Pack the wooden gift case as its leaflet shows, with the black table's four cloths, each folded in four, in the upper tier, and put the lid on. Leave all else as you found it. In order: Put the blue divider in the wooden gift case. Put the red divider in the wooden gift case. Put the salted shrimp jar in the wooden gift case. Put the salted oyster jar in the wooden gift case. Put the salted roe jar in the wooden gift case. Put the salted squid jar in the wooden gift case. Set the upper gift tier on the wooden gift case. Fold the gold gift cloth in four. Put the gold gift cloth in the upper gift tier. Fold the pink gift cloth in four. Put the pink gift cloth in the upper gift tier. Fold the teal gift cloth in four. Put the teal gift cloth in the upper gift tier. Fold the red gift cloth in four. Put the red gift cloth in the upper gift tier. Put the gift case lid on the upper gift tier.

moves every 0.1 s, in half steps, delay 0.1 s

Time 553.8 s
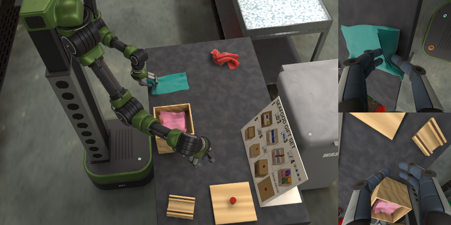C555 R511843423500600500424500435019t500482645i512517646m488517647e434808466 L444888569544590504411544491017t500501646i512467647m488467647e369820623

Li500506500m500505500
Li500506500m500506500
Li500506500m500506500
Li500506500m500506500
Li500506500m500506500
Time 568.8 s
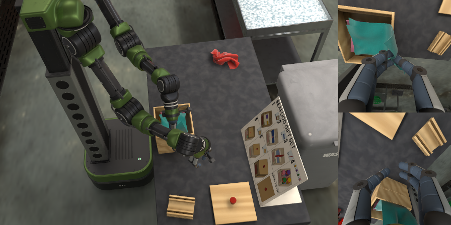C555 R511843423500600500424500435019t500482645i512517646m488517647e434808467 L481832460501600500511500401000t500505647i512493648m488494648e429785548

L495512549
L495514549
L493516548
L493518548
L492520546
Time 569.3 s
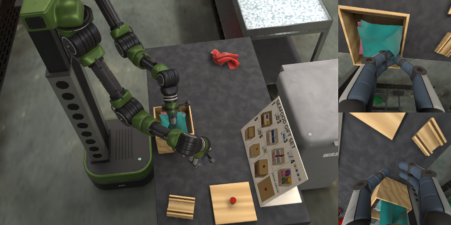C555 R511843423500600500424500435019t500482645i512517646m488517647e434808467 L481834469501600500511500401000t500505647i512493648m488494648e427794556

L493522547
L492522544
L492522546
L492524546497500501500
L492524546496500500500
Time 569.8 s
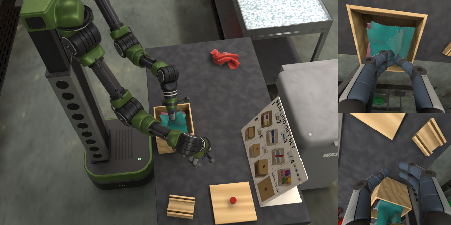C555 R511843423500600500424500435019t500482645i512517646m488517647e434808467 L480840479501600500511500401000t500505647i512493648m488494648e424801563

L492524546492500499500
L492524544490500498500
L493524542488500498500
L492524540490500498500
L493522536490500498500
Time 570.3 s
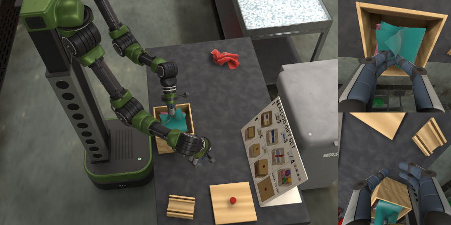C555 R511843423500600500424500435019t500482645i512517646m488517647e434808467 L479845488501600495511495401000t500505647i512493648m488494648e419808572

L493522531492500499500
L496520528492500499500
L494518523494500500500
L496514518
L495510513
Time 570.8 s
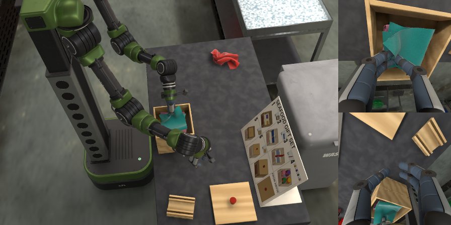C555 R511843423500600500424500435019t500482645i512517646m488517647e434808467 L478850495501599488511488401000t500505647i512493648m488494648e415813580

L497504508498500499500
hold
hold
hold
L497498503500504500500
L497500503500508500500
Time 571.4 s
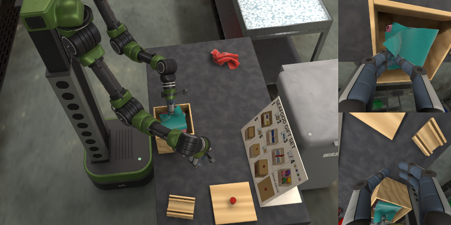C555 R511843423500600500424500435019t500482645i512517646m488517647e434808467 L478851496502599486511486402000t500505647i512493648m488494648e414813581

L497500501500516500500
L497500501500522500500
L497498501500530500500
L497498503500534500500
L497498503500536500500
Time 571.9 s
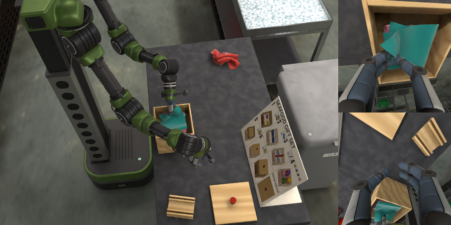C555 R511843423500600500424500435019t500482645i512517646m488517647e434808467 L478852496500599486501486401000t500505647i512493648m488494648e416813580

L497500503500536500500
L496500500500536500500
L496498500499536502500
L495498502499534502500
L497498503499530502500
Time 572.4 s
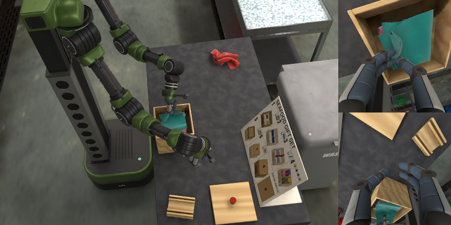C555 R511843423500600500424500435019t500482645i512517646m488517647e434808467 L477852496496599487473487405000t500505647i512494648m488494648e420810578

L497500503500524500500
L497500501500516500500
L497498501
hold
hold
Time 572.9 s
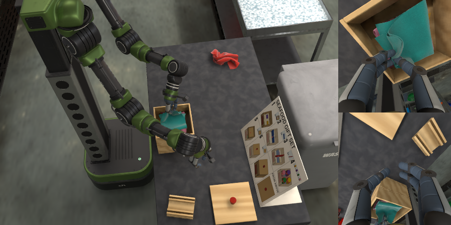C555 R511843423500600500424500435019t500482645i512517646m488517647e434808467 L477852496494599488458486411000t500505647i512494648m488494648e423808576

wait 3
L497498501501498498500
L497498501503492497500
L497498501506484496500
L497498501508476496500
L498498499510472495500
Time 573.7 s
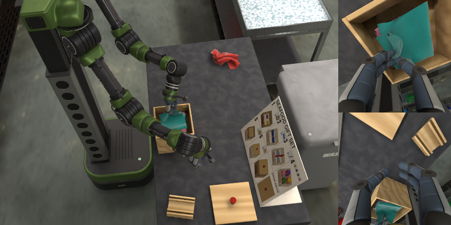C555 R511843423500600500424500435019t500482645i512517646m488517647e434808467 L477852496495599489461488409000t500505647i512494648m488494648e423808576

L498498499512472496500
L498498499510476497500
L497500501507484498500
L497500501
L497498501503496499500
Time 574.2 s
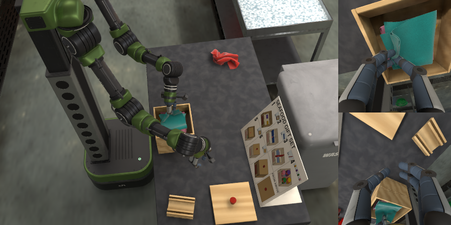C555 R511843423500600500424500435019t500482645i512517646m488517647e434808467 L477852496499600496479496402000t500505647i512494648m488494648e420809576

hold
hold
hold
Lt500486494i500496500m500496500
hold
hold
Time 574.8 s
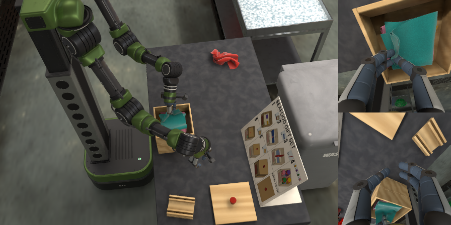C555 R511843423500600500424500435019t500482645i512517646m488517647e434808467 L477852496499600497480497402000t500502646i512490649m488491648e420809575

Li500496500m500497500
Li500496499m500497499
Li500496500m500497500
Li500497499m500497499
Li500497499m500497499
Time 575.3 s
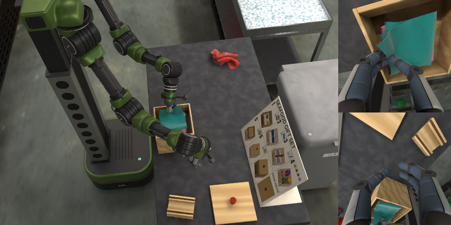C555 R511843423500600500424500435019t500482645i512517646m488517647e434808467 L477852496499600497480497402000t500494643i512482649m488482649e420809575

Lt500498498i500497499m500497499
Li500497499m500497499
Li500499499m500499499
Li500500499
hold
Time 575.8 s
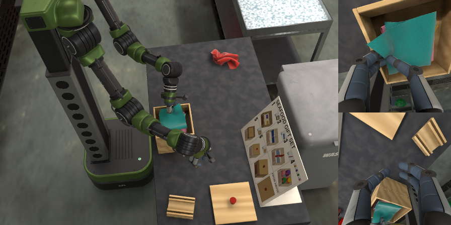C555 R511843423500600500424500435019t500482645i512517646m488517647e434808467 L477852496499600497480497402000t500491640i512478647m488478647e420809575

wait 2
L497500501
L499500497500498500500
L500502496503496499500
L501504492503492499500
L502506490504492500500
L503506491504492500500
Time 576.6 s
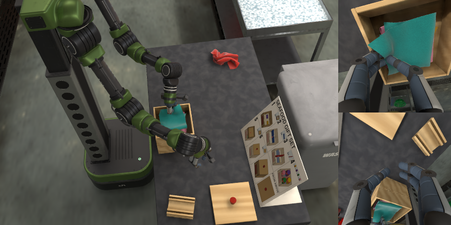C555 R511843423500600500424500435019t500482645i512517646m488517647e434808467 L478852495500600498482498402000t500491640i512478647m488478647e420809575

L503504491503494499500
L500502494503494499500
L499500497
hold
hold
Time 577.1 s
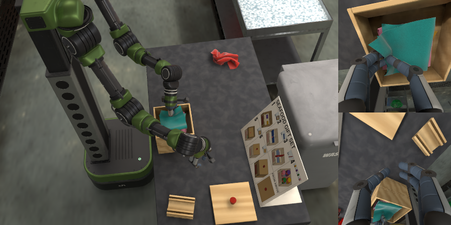C555 R511843423500600500424500435019t500482645i512517646m488517647e434808467 L479854493500600500487500401000t500491640i512478647m488478647e421807573

Lt500504500i500496500m500496500
hold
Lt500504500i500496499m500496499
Lt500506501i500496499m500496499
Lt500507502i500496500m500496500
Lt500507502
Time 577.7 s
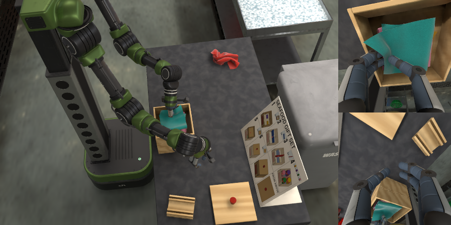C555 R511843423500600500424500435019t500482645i512517646m488517647e434808467 L479854493500600500487500401005t500496640i512474646m488474646e421807573

Lt500508502i500498500m500498500
Lt500508502
Lt500508502
Lt500508502
Lt500508502
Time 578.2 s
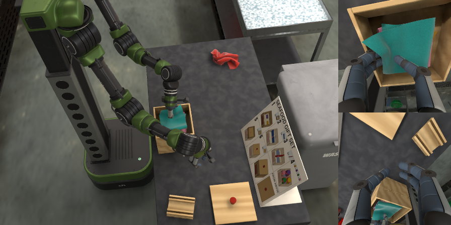C555 R511843423500600500424500435019t500482645i512517646m488517647e434808467 L479854493500600500487500401020t500508644i512471646m488471646e421807573

hold
hold
Lt500496500i500504500m500504500
Li500505500m500505500
Lt500495500
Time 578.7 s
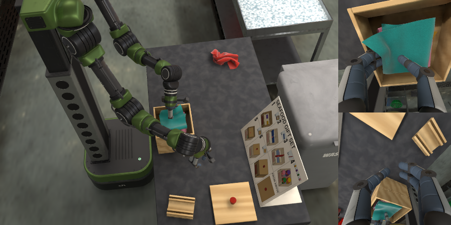C555 R511843423500600500424500435019t500482645i512517646m488517647e434808467 L479854493500600500487500401026t500515645i512471646m488471646e421807573

Lt500495500i500505500m500505500
Lt500495500i500505500m500505500
Lt500495500i500505500m500505500
Lt500495500i500505500m500505500
Lt500495500i500505500m500505500
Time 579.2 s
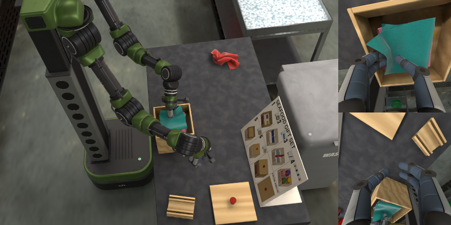C555 R511843423500600500424500435019t500482645i512517646m488517647e434808467 L479854493500600500487500401012t500507645i512478646m488478646e421807573

Lt500496500i500505500m500505500
Li500505500m500505500
Li500505500m500505500
Li500505500m500505500
Li500505500m500505500
